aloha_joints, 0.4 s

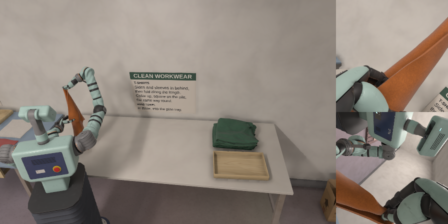R joints 88 32 0 71 162 -130 -55, 474 -79 600, 38 82 -43, -91 42 0, 0, tips 13 35 105, 18 41 105, 3 41 106. L joints 32 6 -40 128 2 -72 141, 439 -77 359, 41 -91 0, -91 -41 0, 38, tips 13 -14 104, 18 -64 105, 4 -64 105. Torso joints 292. Base. Camera -1296 -610 1449, 83 -9 -55, -15 -99 -6
[0.552, 0.102, -0.699, 2.232, 0.038, -1.253, 2.465, 0.47, 0.013, -0.014, 0.104, 0.018, -0.064, 0.105, 0.004, -0.064, 0.105, 1.539, 0.561, 0.003, 1.232, 2.819, -2.269, -0.961, 0.00, 0.013, 0.035, 0.105, 0.018, 0.041, 0.105, 0.003, 0.041, 0.106, 0.292, 0.000, 0.000, 0.000]

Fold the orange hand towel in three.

[0.552, 0.103, -0.699, 2.232, 0.038, -1.253, 2.465, 0.47, 0.013, -0.014, 0.104, 0.019, -0.064, 0.105, 0.004, -0.064, 0.105, 1.539, 0.560, 0.003, 1.232, 2.820, -2.270, -0.961, 0.00, 0.020, 0.075, 0.077, 0.014, 0.014, 0.088, 0.004, 0.026, 0.096, 0.292, 0.000, 0.000, 0.000]
